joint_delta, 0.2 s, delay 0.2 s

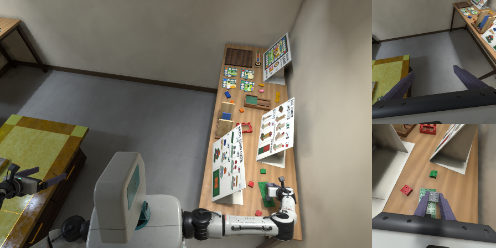R joints 59 99 -107 70 -13 25 -77, 344 -721 57, 59 -5 -80, -8 -100 1, 30. L joints 92 124 -46 127 -57 82 -2, 295 419 450, 65 -20 -73, -27 -96 1, 128. Torso joints 386. Base. Camera -172 -166 1391, 61 -3 -80, -5 -100 0

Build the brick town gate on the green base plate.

R550487411493628524340470 L500500500499500501499500 B500500500
